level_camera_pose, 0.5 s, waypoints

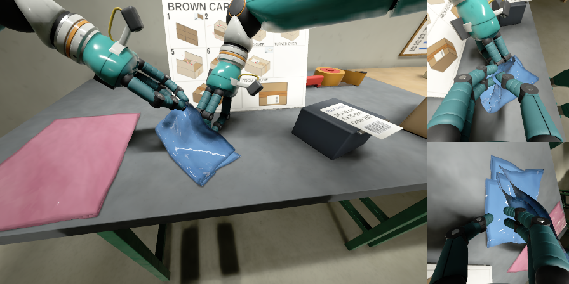R -7 212 290, -29 88 -37, -54 -47 -70, 17, tips 0 -16 144, 12 17 146, -12 18 146. L -71 134 276, 76 65 10, 13 0 -99, 0, tips 0 4 146, 12 -8 147, -12 -7 147. Base. Head -7 40. Camera 235, 0 65 76, 100 0 0
R498553322471588463446453430017t500500500i500500500m500500500 L482533319576565510513500401000t500500500i500500500m500500500 B500500500 E500500

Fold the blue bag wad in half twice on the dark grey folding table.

R498554322471588463446453430027t500491503m500501500 L476531316586549511513500401000t500472482i500522489m500523488 E501500
